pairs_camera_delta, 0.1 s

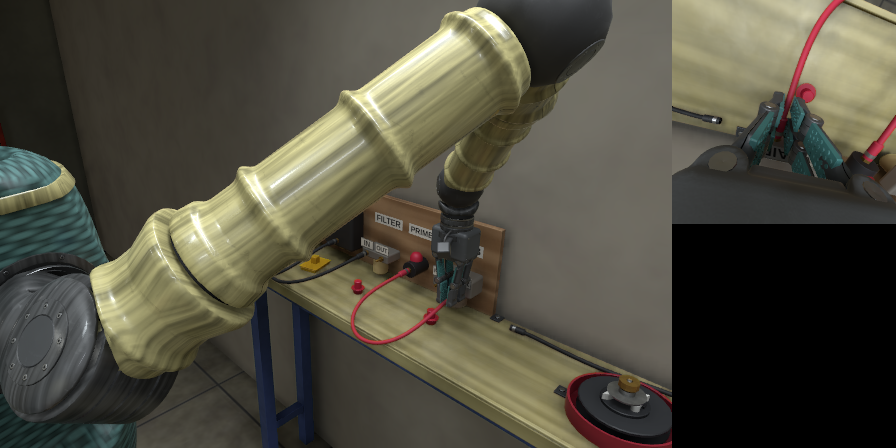R 236 142 984, 1 93 36, -68 -25 69, 11. Camera 565, -2 -93 -36

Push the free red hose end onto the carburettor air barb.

position x=-1 y=+0 z=+0 rotation rx=+0.0 ry=-0.5 rz=-0.1 grip=+14
